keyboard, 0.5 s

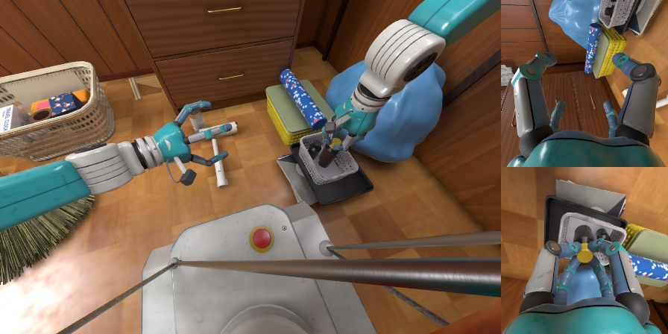R 226 350 273, 0 100 1, 19 -1 98, 18, tips 0 -15 122, 15 0 123, 0 17 123, -16 0 122. L -81 295 261, 77 24 59, 29 68 -67, 100, tips 0 57 123, 57 0 123, 0 -57 123, -57 0 123. Camera 576, 0 87 49, 100 0 0

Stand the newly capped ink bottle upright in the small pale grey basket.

R> d19 f7 s5 e2 x15 thumb 0 -2 1
